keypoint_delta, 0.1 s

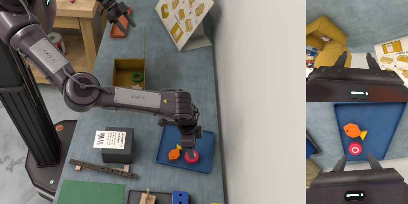R 163 943 575, 24 97 -4, 16 -1 99, 65. L -97 862 1182, 63 70 -35, 48 0 88, 60. Base. Camera 1020, 1 77 64, 100 -2 0

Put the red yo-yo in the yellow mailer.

R503508497500500499501501499 L500500500500500501500500501 B500500500
